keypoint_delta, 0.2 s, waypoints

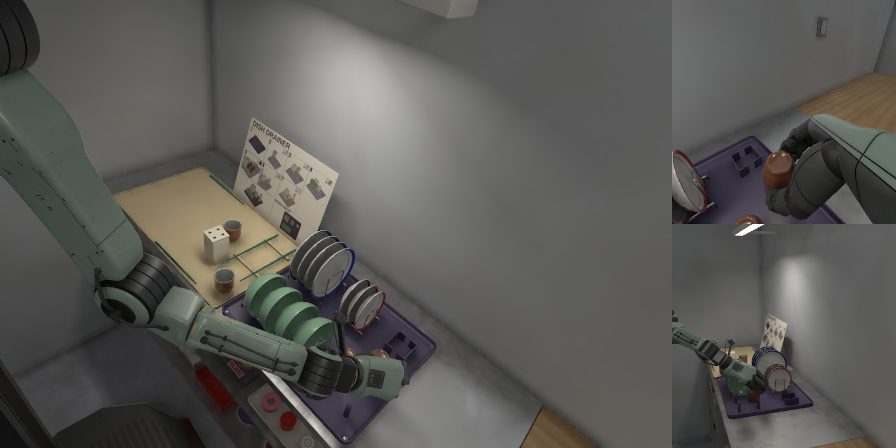R 234 811 505, 14 79 59, 98 -2 -21, 47, tips 20 22 149, 31 88 150, 8 88 150, -13 52 67. Base. Camera 1729, 10 63 77, 99 -16 0

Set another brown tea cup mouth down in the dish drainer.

R503528488516497499486499502t500511498i500495499m500494499r500500500 B500500500
